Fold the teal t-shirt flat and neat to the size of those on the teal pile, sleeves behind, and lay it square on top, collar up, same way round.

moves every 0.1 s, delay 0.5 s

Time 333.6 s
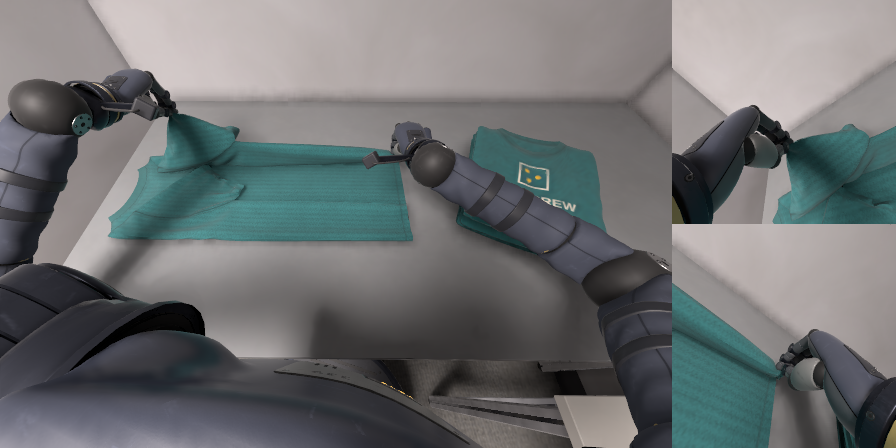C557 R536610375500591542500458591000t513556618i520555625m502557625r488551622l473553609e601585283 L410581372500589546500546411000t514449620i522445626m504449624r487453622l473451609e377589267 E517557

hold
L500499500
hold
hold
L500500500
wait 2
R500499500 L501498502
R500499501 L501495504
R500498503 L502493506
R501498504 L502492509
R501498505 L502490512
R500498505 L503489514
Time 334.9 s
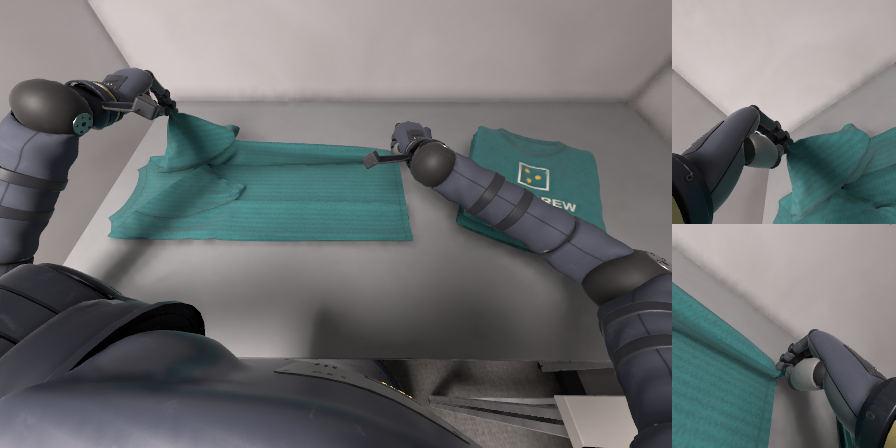C557 R536610375499591542500458591000t513556618i520555625m502557625r488551622l473553609e601585283 L410581373500588547500547412000t514449620i522445626m504449624r487453622l473451609e377590267 E517557

R500497506e499494504 L503490515501499500500
R500497506 L504492515
R500497506 L504494515
R500497505 L503495516
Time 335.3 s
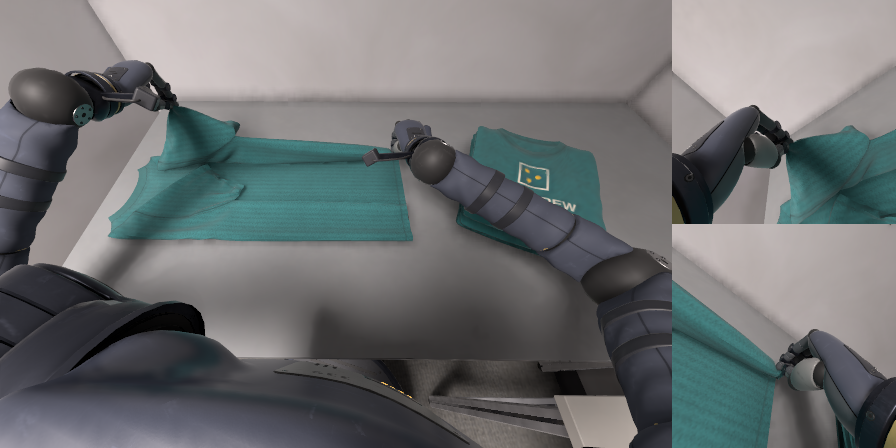C557 R536609376500591542500458591000t513556618i520555625m502557625r488551622l473553609e601584283 L411579376500588547500547412000t514449620i522445626m504449624r487453622l473451609e376586270 E517557

R501497505 L503496517
R501497506 L503496517e495471509
R500497505 L502497515
R500498504 L501498512
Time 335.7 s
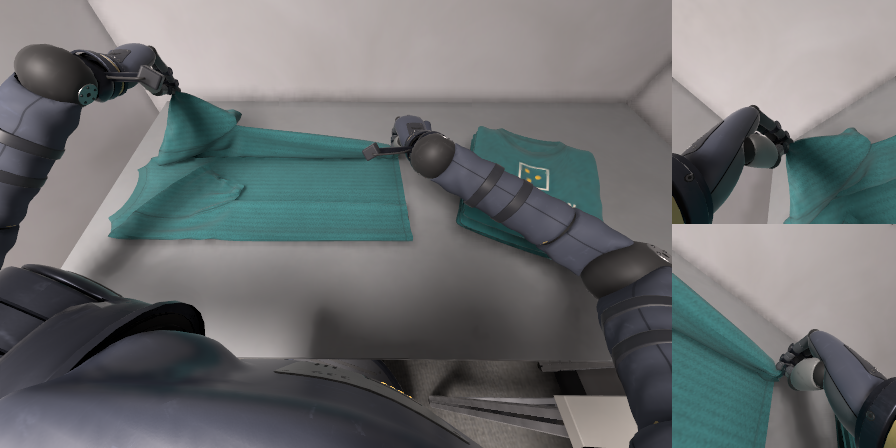C557 R536608378500591542500458591000t513556618i520555625m502557625r488551622l473553609e600583285 L412575382499588547501547412000t514449620i522445626m504449624r487453622l473451609e374578276 E517557

R500499503 L501499509e500485506
R500499502 L501499506e501492505
L500499503e501496503
L500499501e500501500
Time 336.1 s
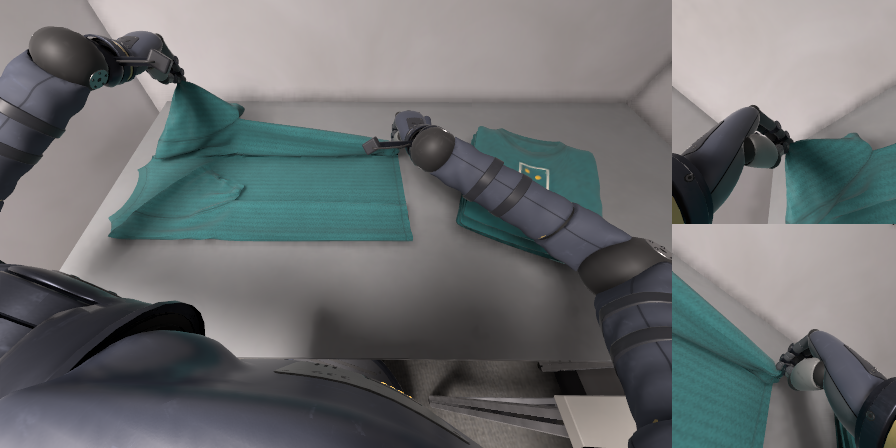C557 R536607381500591542500458591000t513556618i520555625m502557625r488551622l473553609e599582286 L414573390499588547501547412000t514449620i522445626m504449624r487453622l473451609e372567281 E517557

hold
hold
L500500500
hold
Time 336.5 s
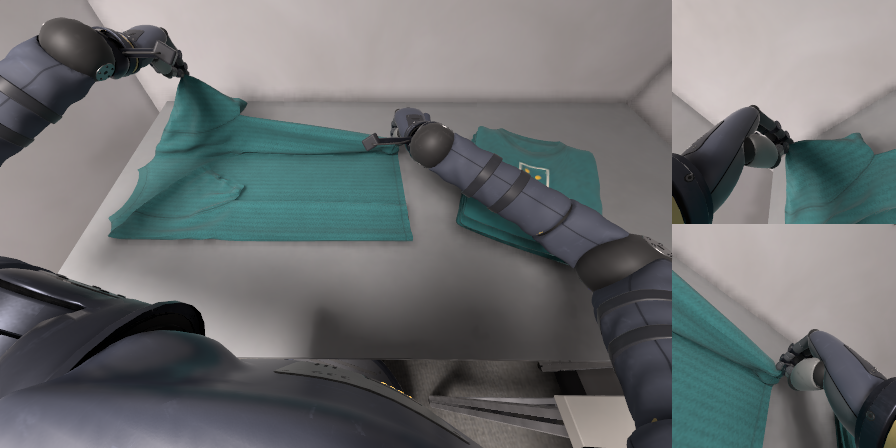C557 R536606382500591542500458591000t513556618i520555625m502557625r488551622l473553609e598581287 L414573394499588547501547412000t514449620i522445626m504449624r487453622l473451609e371560284 E517557

hold
hold
hold
hold
L500500497
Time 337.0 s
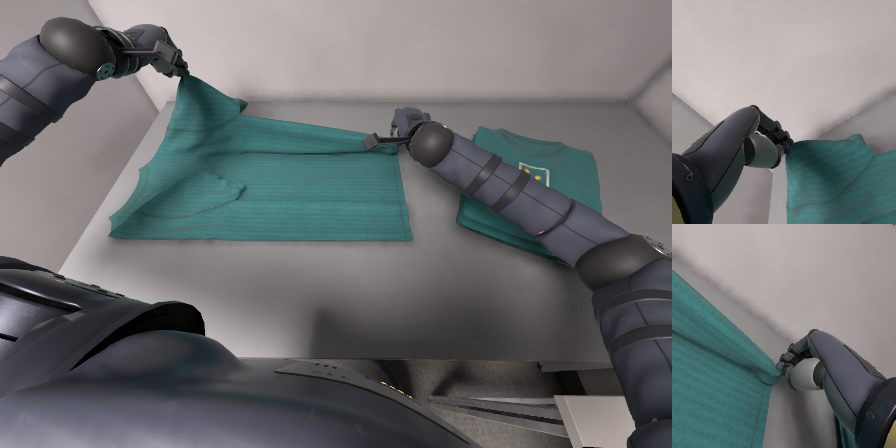C557 R536606382499591542500458591000t513556618i520555625m502557625r488551622l473553609e598581287 L414573394499588547501547412000t514449620i522445626m504449624r487453622l473451609e371560284 E517557

L501501494
R500499499 L501503491
R500499498 L500503488
R501500498 L500504484
R501501497 L500506481499500500500
R500501497 L500507480
R500501497500500499500 L500507479
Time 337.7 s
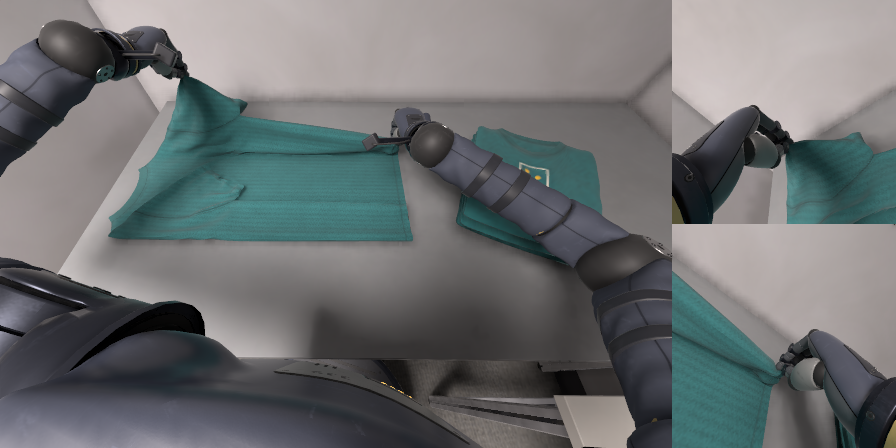C557 R536606382499591542500458591000t513556618i520555625m502557625r488551622l473553609e598581287 L414573393499588547501547412000t514449620i522445626m504449624r487453622l473451609e371562283 E517557

R500501497 L500508479
R500501496 L501508479
R500501496 L501509478500501500500
R500502496 L500510477
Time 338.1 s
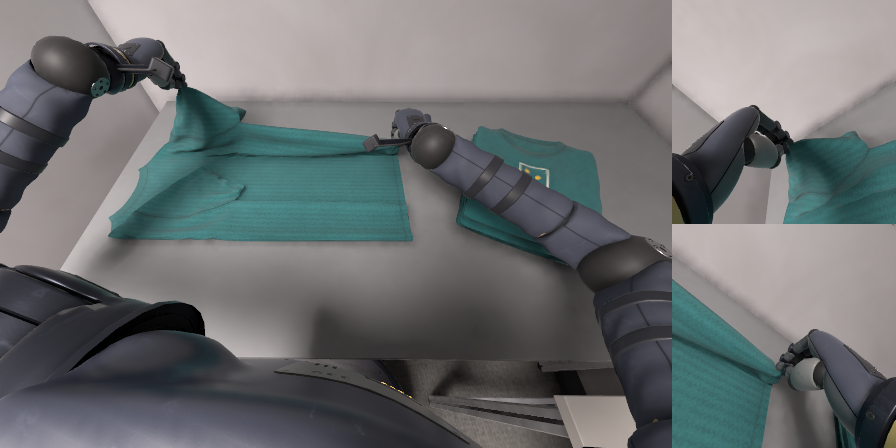C557 R536606381499591542500458591000t513556618i520555625m502557625r488551622l473553609e599581287 L414575385499588547501547412000t514449620i522445626m504449624r487453622l473451609e373573279 E517557

R500502495 L499510477
R501502495 L500511477e505515478
R501502495 L500512477
R500503495 L500513478
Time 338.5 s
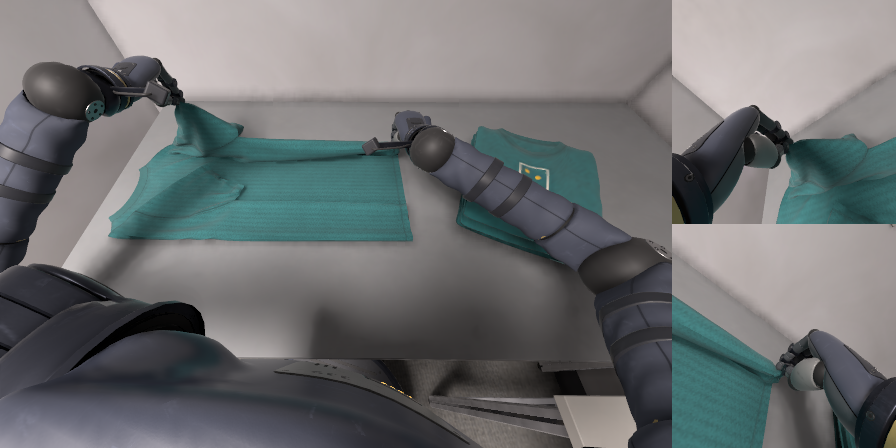C557 R536607380500591542499458591000t513556618i520555625m502557625r488551622l473553609e599582286 L414579376500588547500547412000t514449620i522445626m504449624r487453622l473451609e375584273 E517557

R500503495 L500514480498500500500
R500503495 L500514481497500500500
R500503495 L500516481497500500500
R500503494 L500517481497500500500
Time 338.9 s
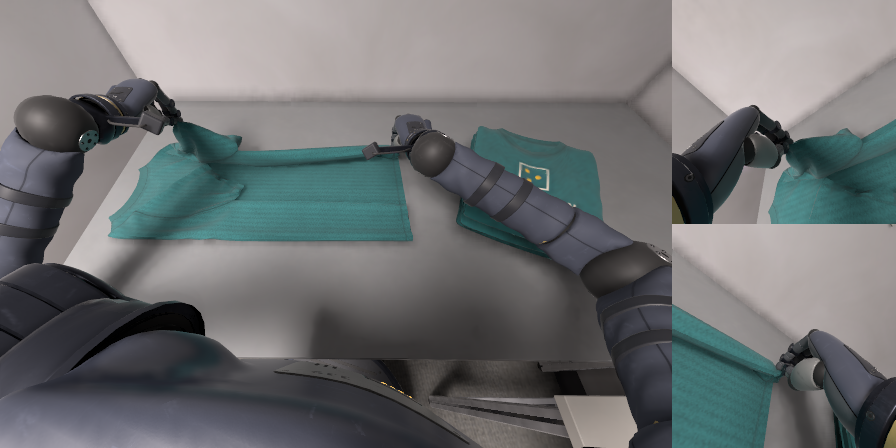C557 R536608378500591542499458591000t513556618i520555625m502557625r488551622l473553609e600583285 L414584366500588547500547412000t514449620i522446626m504449624r487453622l473451609e378592263 E517557

R500503495 L500517482
R500503495 L500517484498500500500
R501503496 L500516486497500500500
R501503496 L499516488496500500500
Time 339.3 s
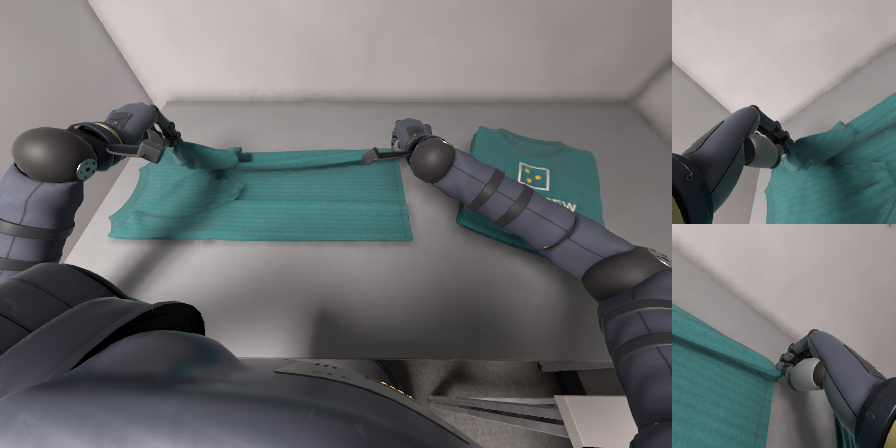C557 R536609376500591542499458591000t513556618i520555625m502557625r488551622l473553609e601584284 L414590357500589545500545411000t514449620i522446626m504449624r487453622l473451609e381598253 E517557

R500504496 L499516490496500500500
R500504497 L500516491496500500500
R500504497 L500516492496500500500
R500504497 L500515493496500500500
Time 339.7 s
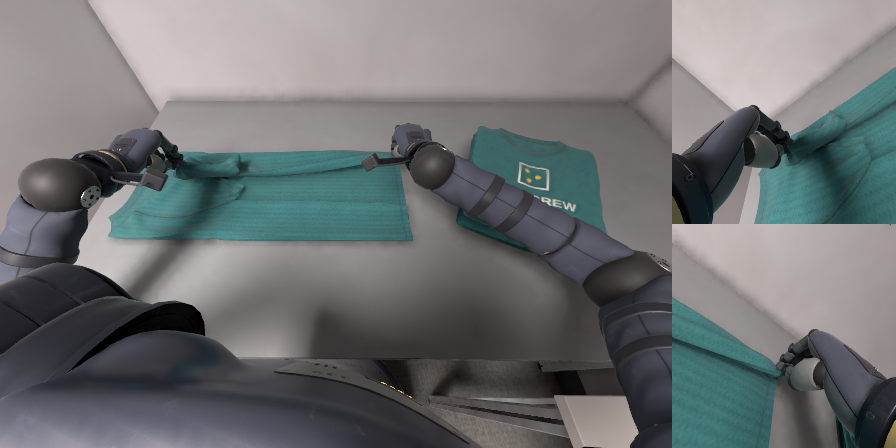C557 R536610374500591542499458591000t513556618i520555625m502557625r488551622l473553609e601585283 L414597350500591542500542409000t514449620i522446626m504449624r487453622l473451609e386602243 E517557

R500504498e502498499 L500513494496500500500
R500503498e502498499 L500511496497500500500
L500508498498500500500
R500502499 L500506499
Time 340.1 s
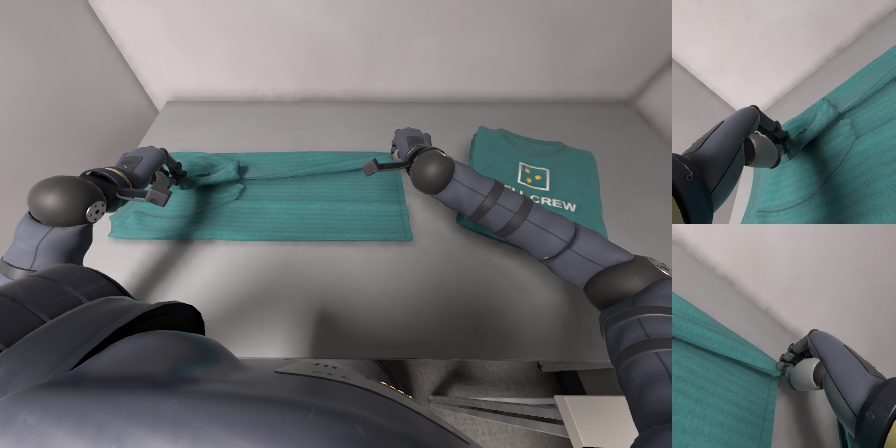C557 R536612372500591542499458591000t513556618i520555625m502557625r488551622l473553609e602586282 L414605344500593536500536407000t514449620i522446626m504449624r487453622l473451609e388603237 E517557

L500503500499500500500
hold
hold
hold
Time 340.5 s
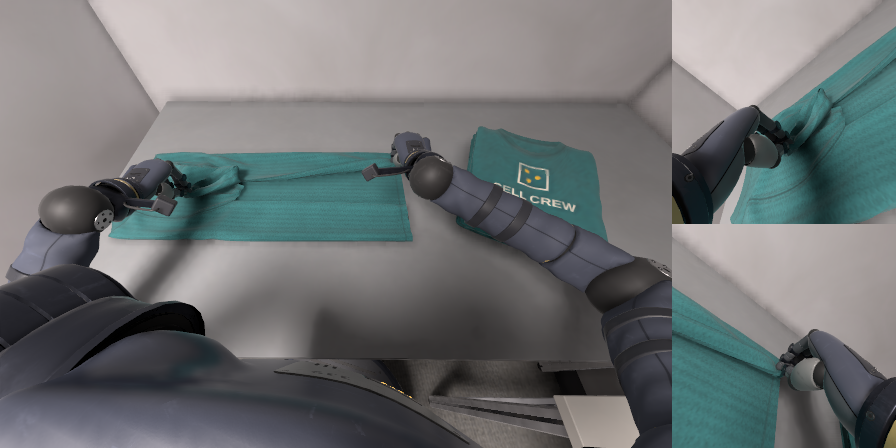C557 R536614371500591542499458591000t513556618i520555625m502557625r488551622l473553609e603586281 L414611342500595531500531405000t514449620i522446626m504449624r487453622l473451609e389604234 E517557

hold
hold
R500499500498500500500t506518488i500481491 L500500499499499500500t505477486i498523489r500499500
R500499499497500500500t504506496i500489495m502493496r499503500l500503500 L500500498497499500500t504488494i498514493m500503498r500496500l499496500
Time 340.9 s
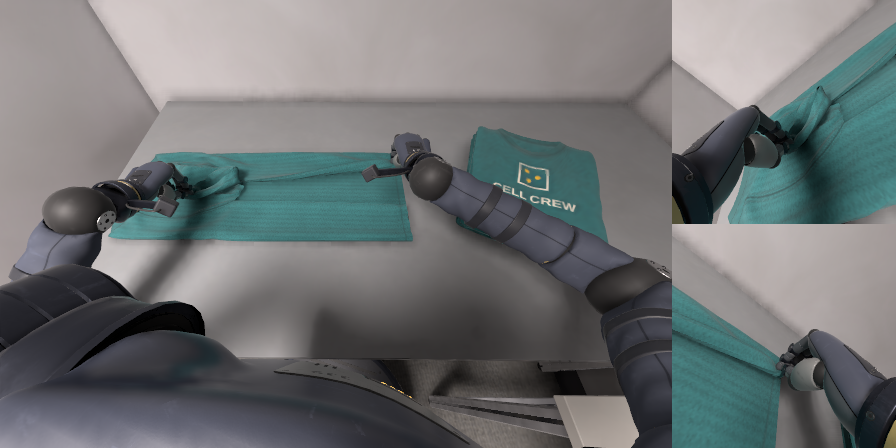C557 R536614371500591542499458591000t513556618i520555625m502557625r488551622l473553609e603587281 L414612342500595530500530405000t514449620i522446626m504449624r487453622l473451609e389604234 E517557

R500499499496500500500t502487504i501500499m502500499r499508500l500505500 L500500498496499500500t502507502i499501498m500496500r500493499l499493500
R500500498496500501500t502479507i501504501m502502500r500508500l501506500 L500500498496498500500t501515504i500497499m500494501r500493499l500491500
R500500498496500501500t501472507i500509501m502507500r500509500l499510500 L500500498496498500500t502522505i500493499m500491501r500489500l500489500
R500500497496500500500t502473506i500506501m502503499r500505500l500506500 L501499498496499500500t503522506i500495500m500494502r500492501l500493500
R500500496497500500500i500510500m501508499r500507500l500507500 L501500497496499500500t501514502i500493500m500493501r500491501l500492500
R500500496497500500500t500498500i500506500m501504500r500503500 L501500497497499500500t500504500i500496500m500496500
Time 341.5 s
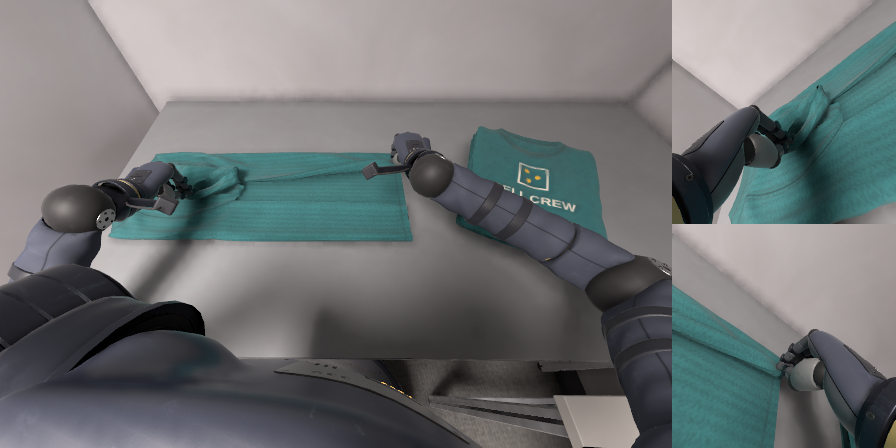C557 R536614371500592539499461592000t514555618i520555625m502557625r488552622l473555609e602586281 L414612341500596528501528404000t513449620i521445626m504448624r488451622l472449609e389603234 E517557

R500500496496500500500t500498500i500511500m500509500r500507500l500507500 L501500497497499500500t499502499i500495500m500494500r500494500l500494500
R500499495496500500500i500508500 L501500497496499500500i500498500m500497499l500497500
R500500495496500500500t500495500i500510499m500509499r500507500l500507500 L501500496496499500500t500503500i500496500m500495500r500495500l500495500
R500500495496500500500i500507499 L501500496496499500500t500503500
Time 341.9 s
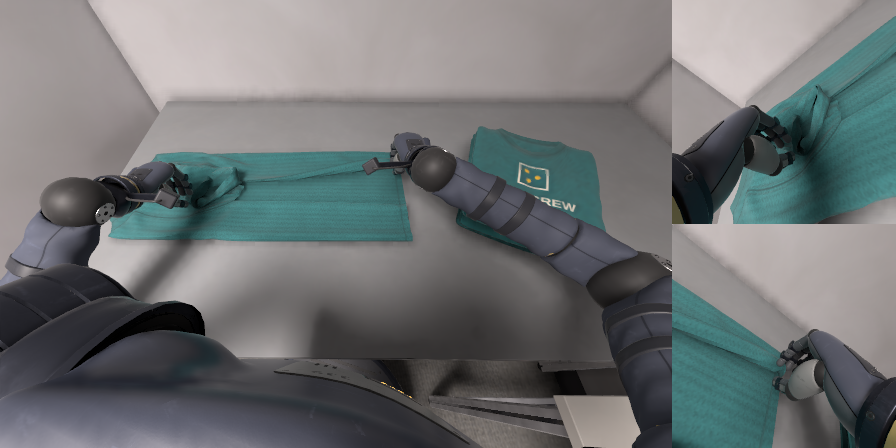C557 R536614369500594534500466594020t515528625i521562625m505563625r487562621l472564609e602585282 L414612340500598522503522402016t516470625i521439625m504439625r488440622l472438609e387602237 E517557

R500500494496500500500 L501500496496498500500
R499500493496500500500m499500500 L502501496496498500500
R500500492495500500500i499500501m499498500 L502501495497498500500
R500500490495500500500i499498501m499497500 L502500495497498500500
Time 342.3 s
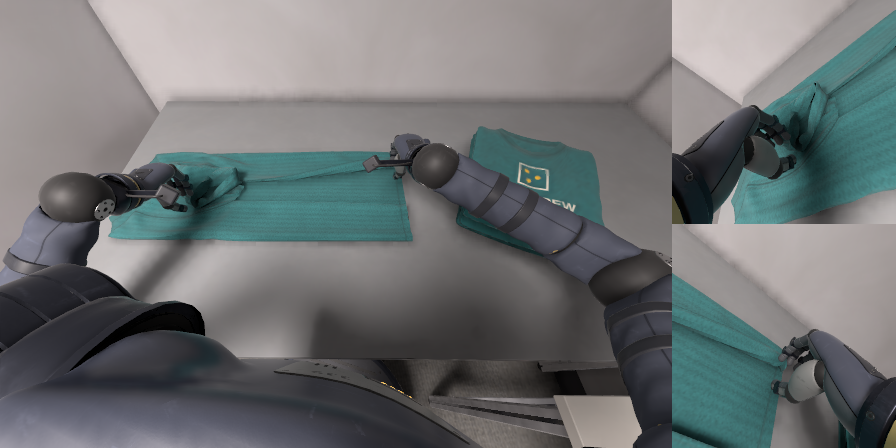C557 R536614367500596529500471596031t515525625i521571625m505572625r487568622l473570609e602584283 L414612339499598517505517402024t515473624i521434625m504434625r487434622l472432609e385601239 E517557

R500500488496500500500i500495501m500496501 L502500494496498500500e495495504
R499500487496500500500i500495500m500496501 L503500494496498500500e495495504
R499500486495500500500 L503501494496497499500e497497504
R500500486495500500500 L503501493496497499500
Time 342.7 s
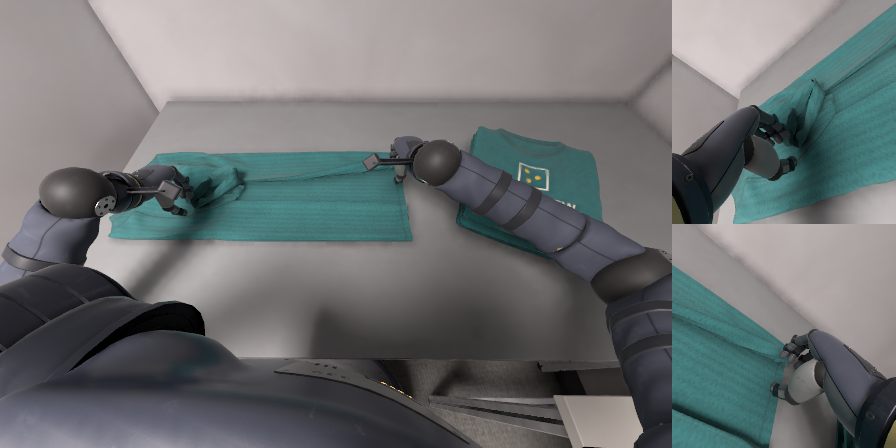C557 R536615364500598522500478598041t515522625i521578624m504578625r487573622l473574609e603583283 L415612336499599511508511401029t515475624i521431625m504431625r487430622l472428609e384600241 E517557

R500501485495500500500 L503500493496498500500
R499500485496500500500e504496499 L504500493497498500500
R500500490497500500500 L503500496498499500500
hold
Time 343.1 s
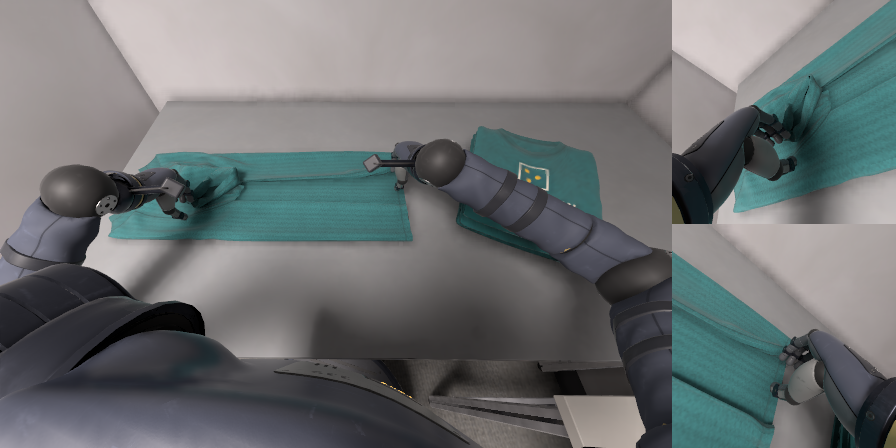C557 R536615358500599516500484599036t515521625i521573625m504573625r487573622l473574609e604582282 L416613334499600505511506401030t515476624i521431625m504431625r487430622l472428609e382598242 E517557

L500500500
hold
hold
hold
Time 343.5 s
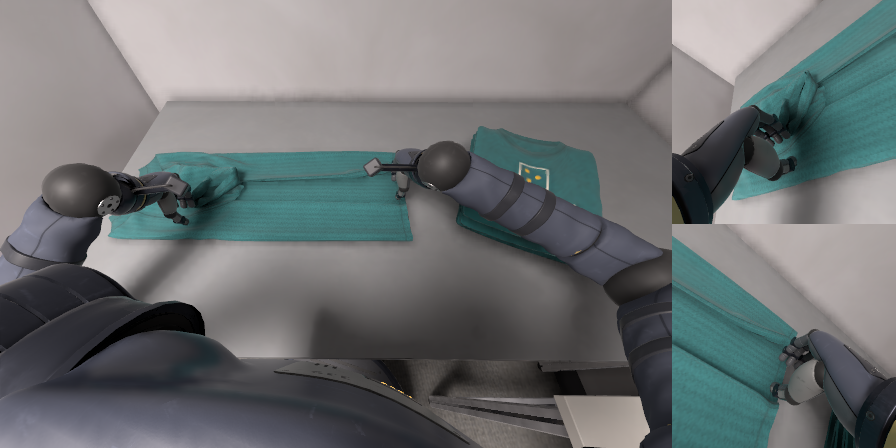C557 R536614352500600509500491600036t515521625i521573625m504572626r487573622l473574609e605581282 L418613330500600500515500401030t515476624i521431625m504431625r487430622l472428609e382598244 E517557

L500501500
R500501500e500499499 Le502498497
Re499497498 Le502495495
Re499495498 Le503493494
Re499494497 Le504491492
Re499492496 Le504488491
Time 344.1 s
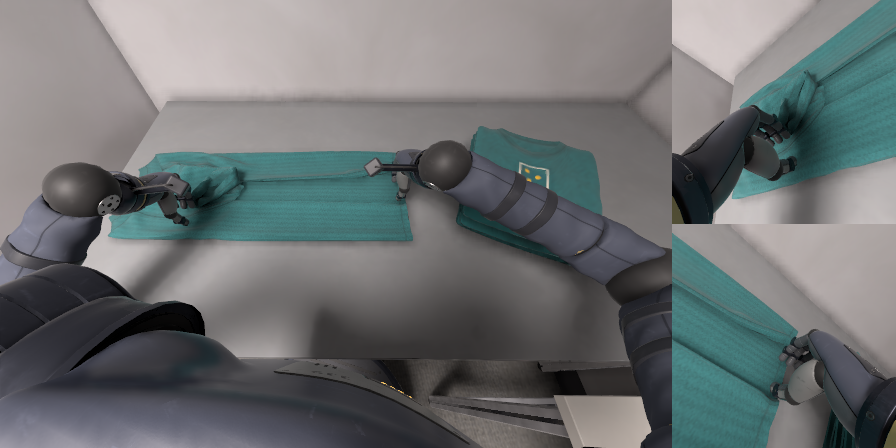C557 R536615352500600508500492600036t515521625i521573625m504572626r487573622l473574609e605581282 L418613330500600500515500401030t515476624i521431625m504431625r487430622l472428609e381597244 E517557

R500501500e499491496 L500501500e505487490
Re499490496 Le505486490
Re499489496 Le506485490
Re498489495 Le506484490
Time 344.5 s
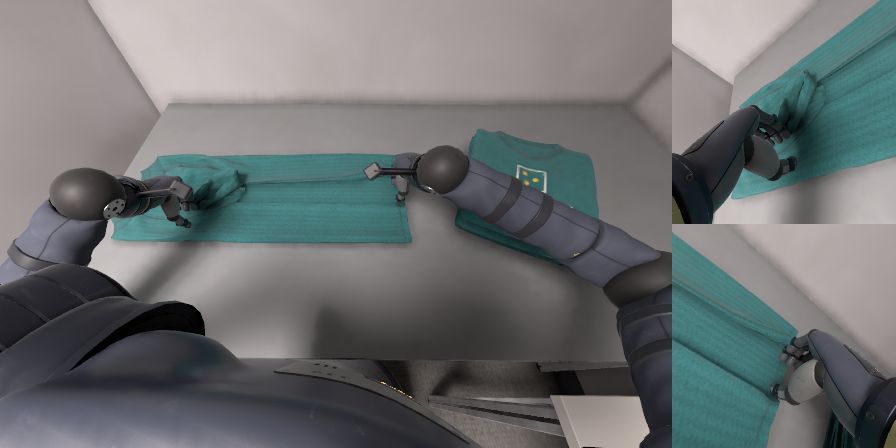C557 R536618352500600508500492600036t515521625i521573625m504572626r487573622l473574609e605582281 L418616330500600500515500401030t515476624i521431625m504431625r487430622l472428609e382598243 E517557

Re498489495 Le506484491
Re498489496 Le506484492
Re498489496 Le505485493
Re498490497 Le505487494
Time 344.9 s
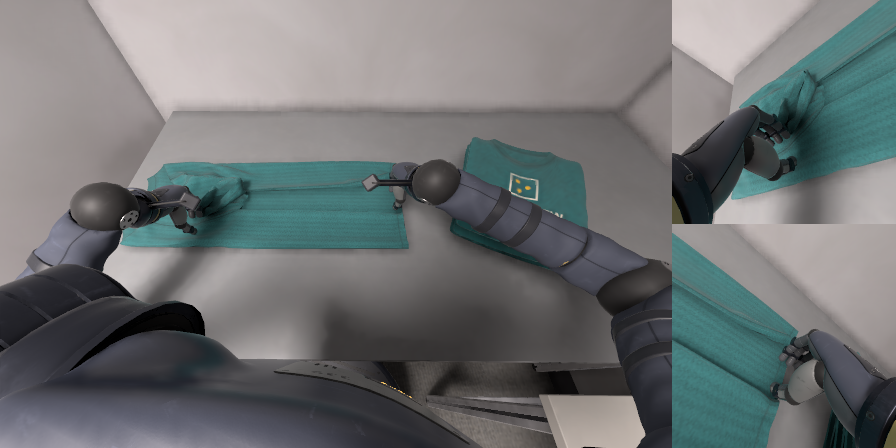C557 R536624352500600508499492600036t515521625i521573625m504572626r487573622l473574609e605585279 L418622330500600500515500401030t515476624i521431625m504431625r487430622l472428609e384599239 E517557

Re498491497 L500499500e505489495
R500499500e499493497 Le504490496
Re499494498 L500499500
hold
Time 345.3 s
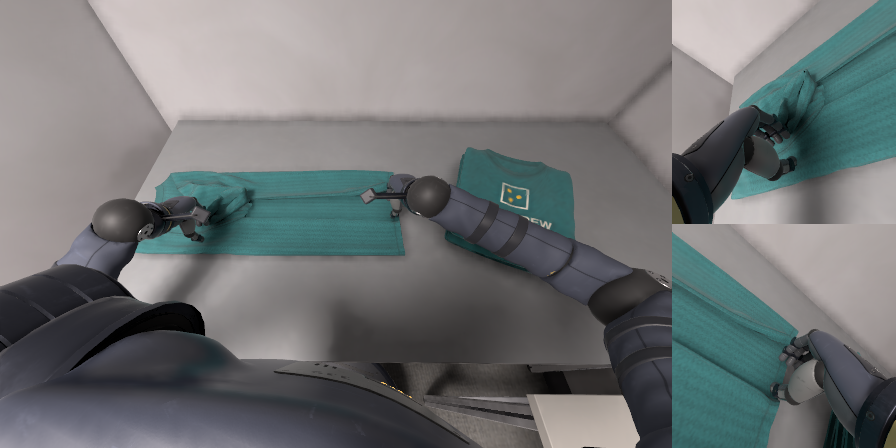C557 R536634352500600508500492600036t515521625i521573625m504572626r487573622l473574609e604590278 L418632330500600500515500401030t515476624i521431625m504431625r487430622l472428609e387602235 E517557

R500499500
hold
hold
hold
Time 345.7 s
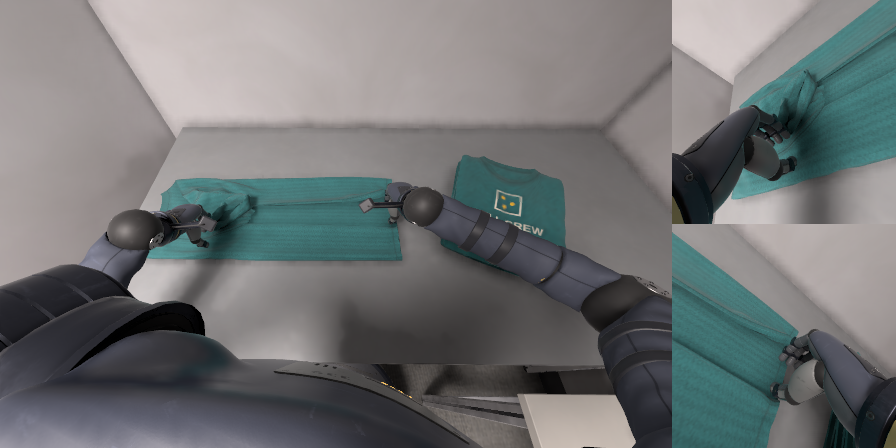C557 R536640352500600508499492600036t515521625i521573625m504572626r487573622l473574609e603592276 L418638330500600500515500401030t515476624i521431625m504431625r487430622l472428609e389603233 E517557

R500497500i500499500 L499496501500499500500
R499494501t500501500i500498500m500499500r500499500l500499500 L499492502500498500500t500499500i500499500r500501500l500501500
R499491503499500500500t500505499m500498500 L498488504499498500500t501495500i500502500m500501500
R499489504498500500500t500503500i500498500m500497500r500497500l500498500 L498485506499497499500t500497500m500503500r500503500l500503500
R499488507498500500500t500505499m500498499l500498500 L498484509499496499500t500495499m500502500
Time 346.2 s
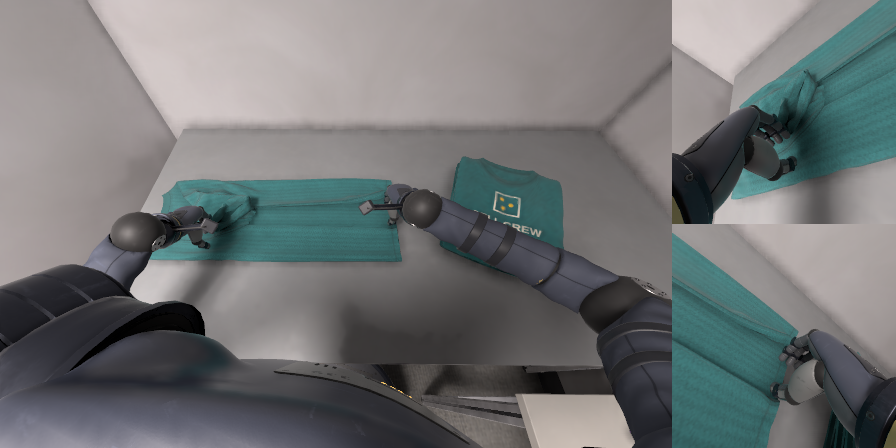C557 R536642352500600508499492600036t515521625i521573625m504572626r487573622l473574609e603593276 L418640330500600500515500401030t515476624i521431625m504431625r487430622l472428609e389604233 E517557

R499488508497500500500t501510498i500495499m500497499r500497500l500497500 L498484512498495500500t501488497i500506499m500504499r500503500l500503500
R499491510497500500500t500501500i501500500m500499500r500498500 L499489514498494500500t500499500i500501500m500501500
R499495512498500500500t500506499i500497500m500498500r500497500l500497500 L501495515498495500500t500494499i500503499m500502499r500502500l500502500
R499497514498500500500t499497501i500499501m500498501 L502498518499495500500t499505502i500500501m500502501
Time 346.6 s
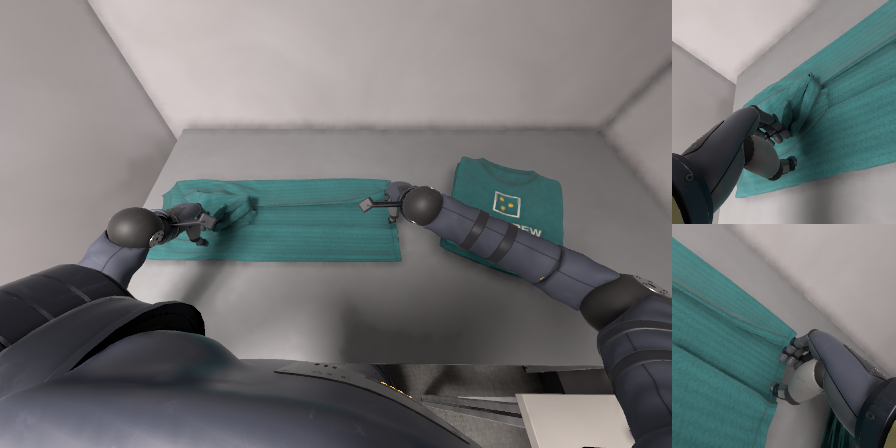C557 R536640352500600508499492600035t515522625i521571625m504572626r487572622l473574609e603592277 L417638331500600500516500401029t515475624i521431625m504431625r487431622l472429609e389604235 E517557

R498498517497500500500t500504500i500498500m500499500r500497500l500497500 L504499522499494499500t500498500i500502500m500501500r500502500l500502500
R499499520497500500500t501514496i500492498m500496499 L505499525499494499500t500503501i500500501m500502501
R499499522498500500500t500499500i500499500m500499500r500497500l500497500e488491513 L506500527499494500500t500496499i500502499m500501499r500502500l500502500
R499499522498500500500t500504498i500496499m500497499 L506500528499494500500t501491498i500504499m500503499
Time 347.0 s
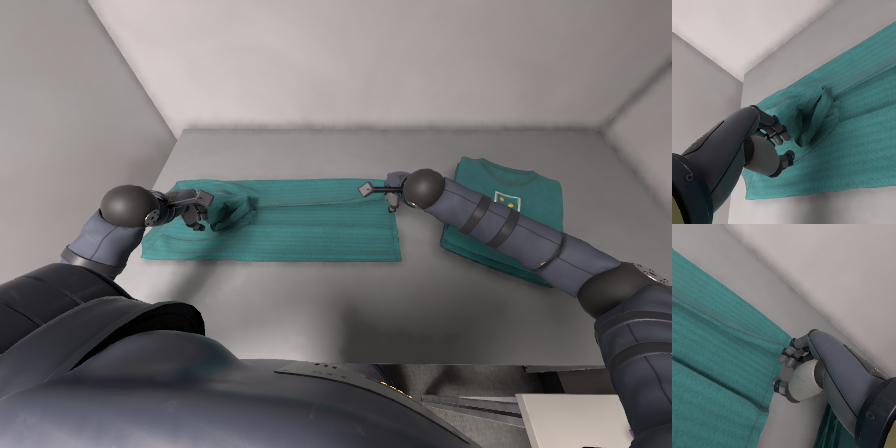C557 R535635356500600504499496600022t516531623i521568625m504568625r487569622l473571609e601589281 L416631336501600497524497403015t516465623i521436625m504434625r487434622l472432609e387604244 E517557

R499499521497500500500t499494502i500501501m500498500r500497500l500497500 L507499528499494499500t500499500i500501500m500501500r500502500l501502500
R499500519t500500501i500499500m500499500 L507499525499495499500t501495499i500503500m500502500
R499499517498500500500t501510497i500495498m500497499r500497500l500497500 L506499522499495500500t499504501i500498500m500499500l500502500
R499499513498500500500t500498501i500499501m500499501 L505500518499495500500t500497499i500502499m500501499r500501500l500501500
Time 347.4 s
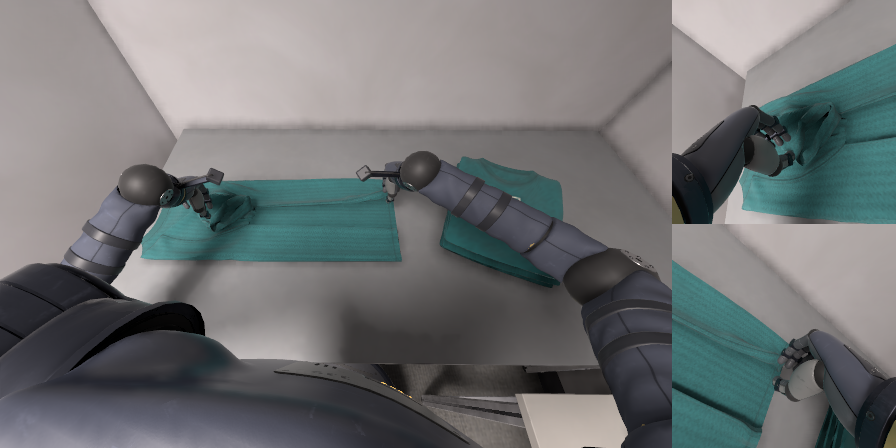C557 R534634363500600500500500600017t516534623i521565625m504566625r487566622l472568609e596587285 L418630346502600495532495406016t515467624i521437625m504436625r488436622l472434609e387606257 E517557

R499500510498500500500t501508497i500496499m500497499r500499500 L504501515499496499500t499505502i500500501m500501501
R499504508t499494503i500502502m500499501 L504504512500497499500t500498500i500502500m500501500
R499507506499500500500t500501500i500499500m500499500 L504508510500497500500t501491497i500505499m500502499
R499510505t501510497i500494498m500497499 L504511508t500502500i500500501m500501500
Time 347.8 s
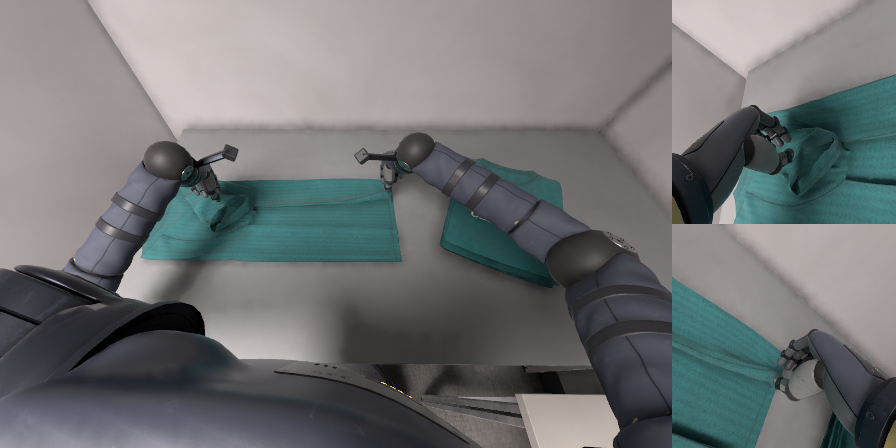C557 R534634372500600496499504600014t515534623i521563625m504564625r487563622l472565609e590584290 L421631357503600493541492409010t516463623i521439625m504438625r488438622l473436609e391607272 E517557

R500512504499500500500t500497501i500499500m500499500 L504513507499498500500i500499501e505502504
R500512503499500500500 L503513505
R500510502499500500500m500501501 L503512503500499499500t500504501
R500508501 L502510501
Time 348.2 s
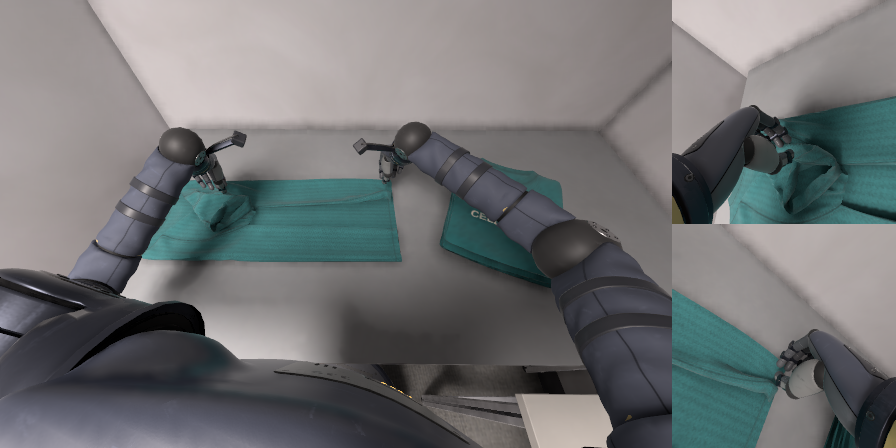C557 R533635377500600493499507600006t516539622i521560624m504561624r487561622l472563609e585582293 L422631365505600492546491412010t515464624i521440625m504439625r488439622l472437609e395608280 E517557

R500505500 L501506500500499500500
R500503499 L502503498
R500501497 L503501497
R500500495 L504500494
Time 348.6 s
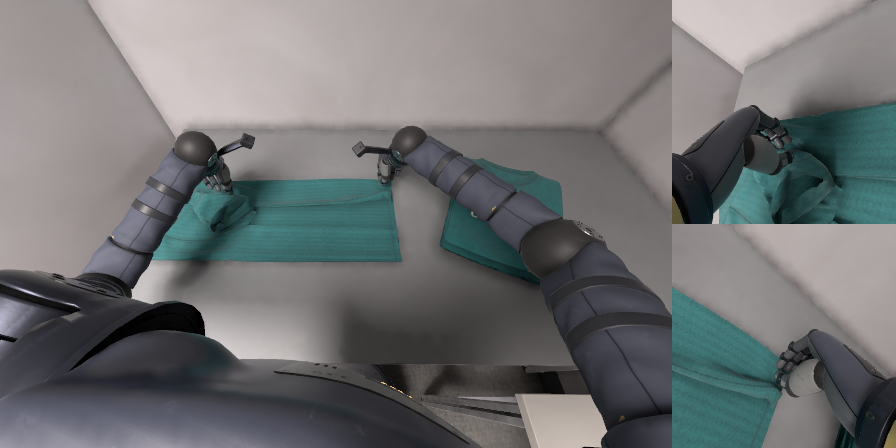C557 R533640379500600491499509600007t516537623i521559625m504560625r487561622l472563609e582584294 L424637368505599491549490413010t515465624i521440626m504440625r488439622l472437609e397609282 E517557

R501499494 L505500491
R500500493 L506500489
R500500492 L506500488
R500500491 L507500488
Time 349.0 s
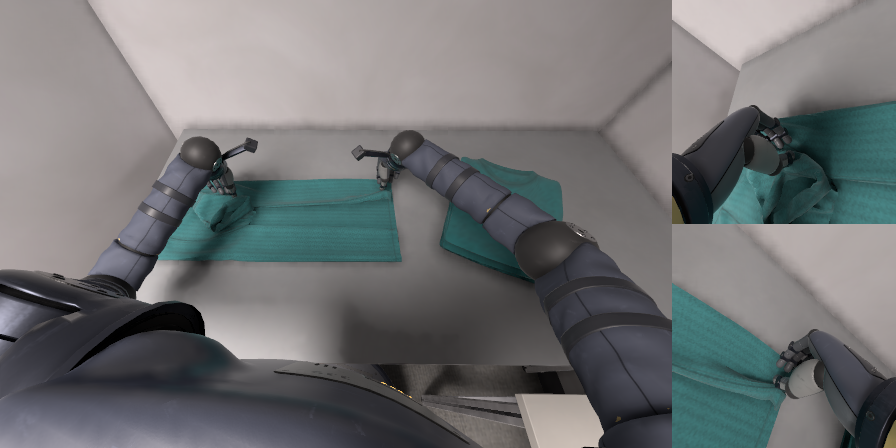C557 R533643379500600490499510599011t515534624i521560625m504560625r487561622l472563609e580585294 L425640368505599491550489414011t515467624i521440625m504440625r488439622l472437609e399610281 E517557

R500500491 L507500488
R500501491 L507500487
R500500492 L507500487
R500500492 L507500488
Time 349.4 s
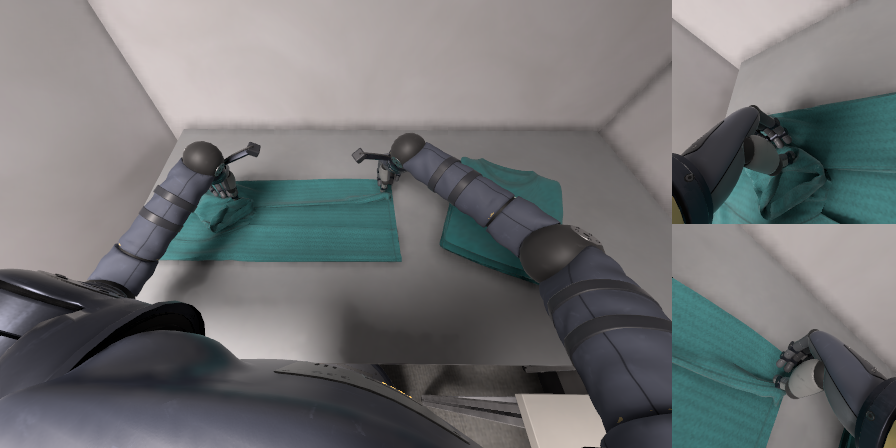C557 R533642377500600490499510600011t515534624i521560625m504560625r487561622l472563609e583586293 L427640365505599491550489414011t515467624i521440625m504440625r488439622l472437609e399611279 E517557

R500500492e506498498 L507501488
R500500491 L507500488
R500500491 L507500487
R500501491 L507501487
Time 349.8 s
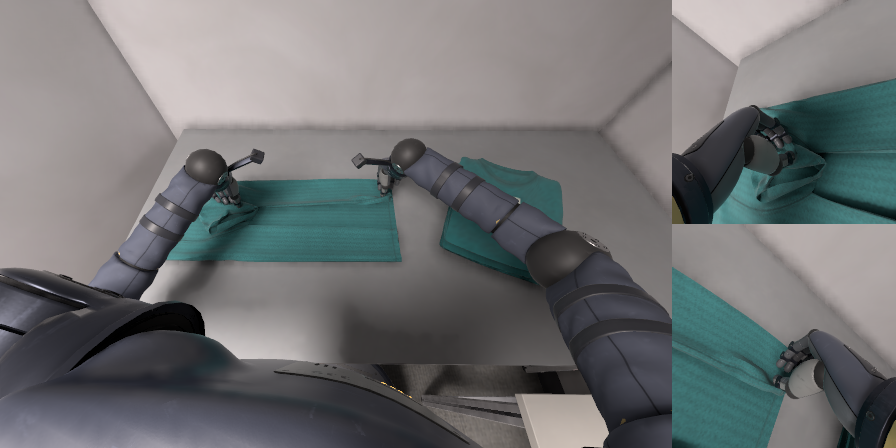C557 R533643373500600490499510600011t515534624i521560625m504560625r487561622l472563609e585587291 L430640359505599491550490414011t515467624i521440625m504440625r488439622l472437609e398612276 E517557

R500500492 L507500488
R500500492 L507500488
R500501492 L507501488
R500501491 L507501488
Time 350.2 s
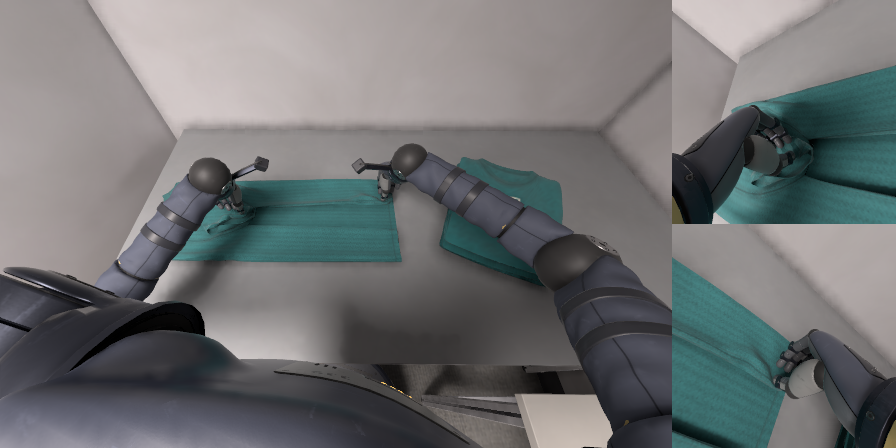C557 R533643369500600490499510600011t515534624i521560625m504560625r487561622l472563609e588587290 L433641354505599491550490414011t515467624i521440625m504440625r488439622l472437609e399613273 E517557

R500500491 L507500488
R500500492 L507500488
R500500493 L507501489
R500500492 L507501489
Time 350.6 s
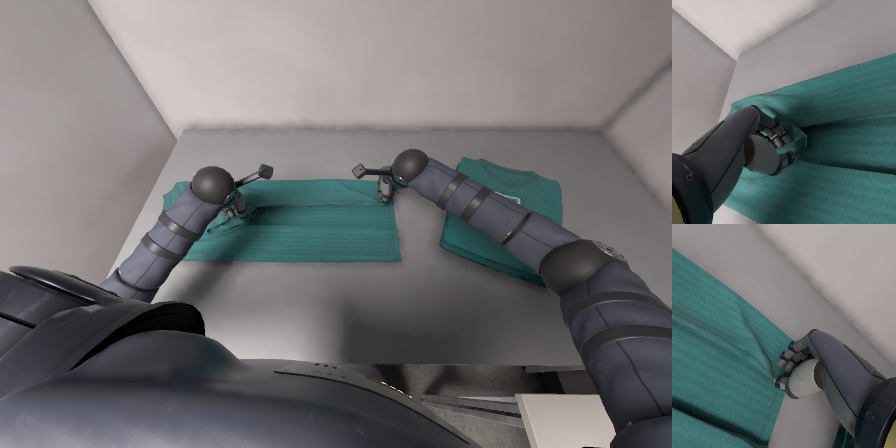C557 R533643365500600490499510600011t515534624i521560625m504560625r487561622l472563609e590588288 L436641348505599491550490414011t515467624i521440625m504440625r488439622l472437609e399615270 E517557

R500501492 L507501488e499500496
R500501492 L507501488
R500500492 L506500489
R500500493 L505500490
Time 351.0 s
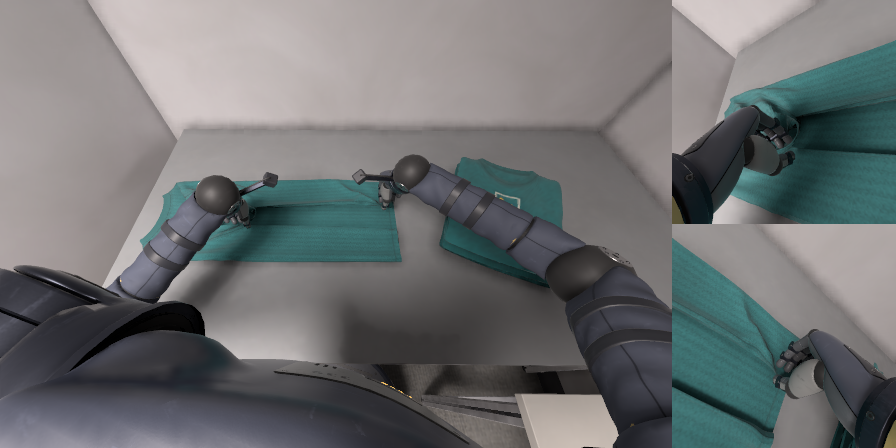C557 R533643362500600490499510600011t515534624i521560625m504560625r487561622l472563609e592589286 L439641343506599491550490414011t515467624i521440625m504440625r488439622l472437609e400616267 E517557

R501500494 L505501492
R500500496 L504501494
R500500497 L502500496
L501500498
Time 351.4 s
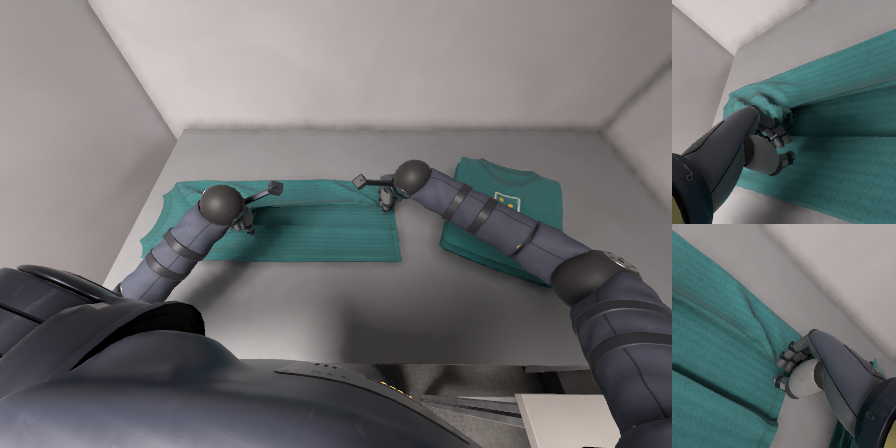C557 R533644358500600490499510600011t515534624i521560625m504560625r487561622l472563609e594590285 L443641338505599491550490414011t515467624i521440625m504440625r488439622l472437609e400616264 E517557

hold
hold
R500498500 L500496499i500499500
R500495500t500499500i500501500m500501500r500501500l500501500 L499491499501501501500t500501500m500499500r500499500l500499500
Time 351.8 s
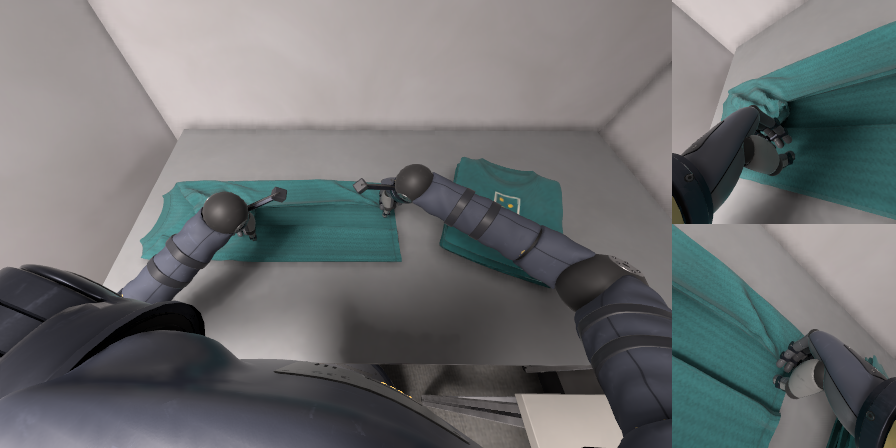C557 R533644356500600490499510600011t515534624i521560625m504560625r487561622l472563609e596590283 L445642334505599491550490414011t515467624i521440625m504440625r488439622l472437609e400617263 E517557

R500493501501500500500 L498487498502503501500
R500491501t500498500i500502500 L497484498502503501500t500502500i500499500m500498500r500498500
R500489500501500500500t500499500i500501500 L495481498502504501500i500499500r500499500l500499500
R500488500502500500500t500499500i500501500m500501500r500501500l500501500 L493480498502505501500i500498500r500499500l500499500
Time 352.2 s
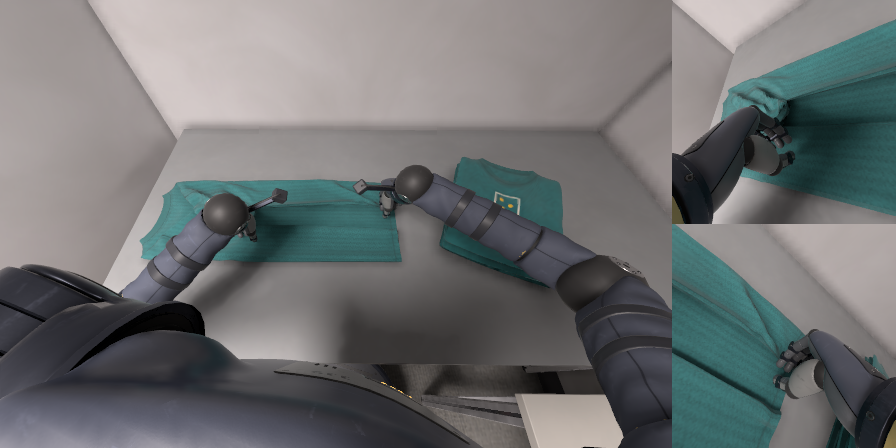C557 R533644355500600490499510600011t515534624i521560625m504560625r487561622l472563609e596590283 L445642334506599491550489414011t515467624i521440625m504440625r488439622l472437609e400617262 E517557

R501489500502500500500t500499500 L490483497502505501500m500499500r500499500l500499500
R501489499502500500500t500498500i500501500m500502500r500502500l500502500e505493501 L488486498501506501500t500501500i500498500m500499500l500498500
R501490499502498500500i500501500m500501500r500501500 L484488499501507501500m500499500r500499500l500499500
R501491498501495500500i500502500m500502500r500502500 L479490501501508500500t500502500m500498500r500498500l500498500
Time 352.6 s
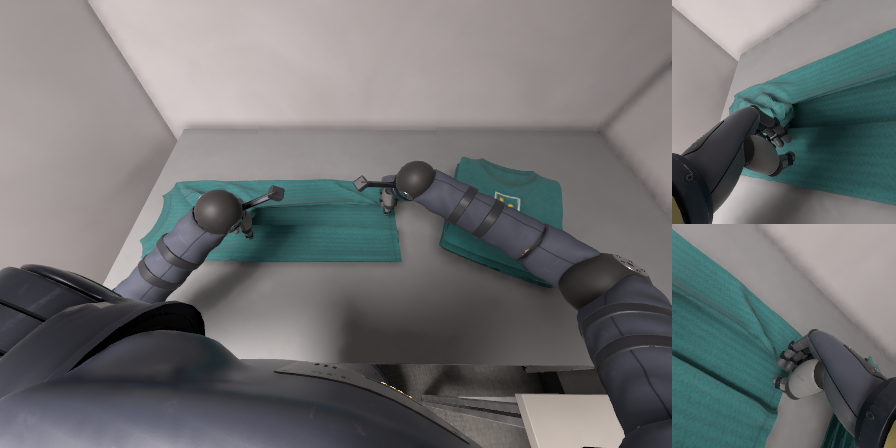C557 R533641355500600491499509600013t515533624i521561625m504561625r487562622l472564610e596589284 L444637333504600493548492412014t515468624i521439625m504439625r488438622l472436609e399615263 E517557

R502492496501494500500t500499500m500501500r500501500l500501500 L474490503501508500500i500499500m500499500l500499500
R504491493502493500500t500499500i500502500m500502500r500502500l500501500 L469490504502508501500t500502500i500499500m500498500l500499500
R506492491501493501500m500501500r500501500 L464492505502508501500i500499500m500499500
R508492490501493501500t500498500i500502500m500501500r500501500l500502500 L460493506501508500500i500499500m500499500r500499500l500499500
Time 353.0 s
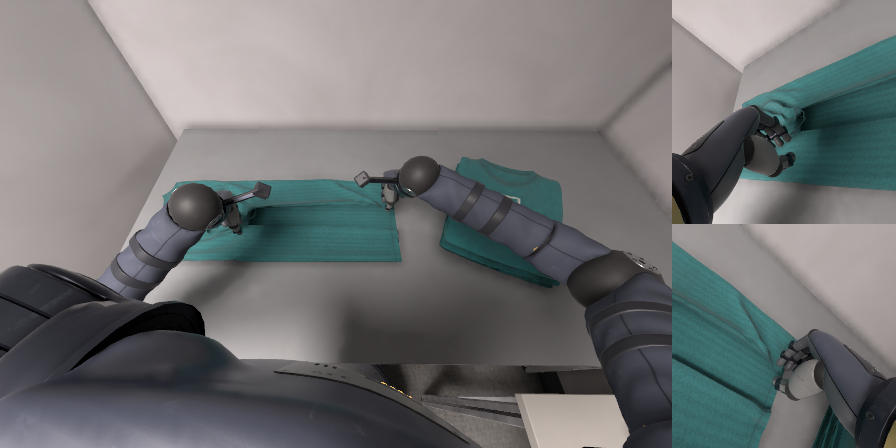C557 R533636356500600494499506600015t515531624i521562625m504562625r487563622l472565610e598587284 L440629332502600496540495409016t515469624i521437625m504437625r487437622l472435609e393611262 E517557

R509493488501493500500i500501500m500501500r500501500 L456494507501508500500i500499500
R510494487501493500500t500498500i500501500 L453495508502507501500t500501500i500499500m500499500r500499500l500498500
R509495487501494500500m500501500r500501500 L457497508502506501500i500499500
R508496489501495500500i500501500r500501500l500501500 L463498507501506500500i500499500r500499500e495491491
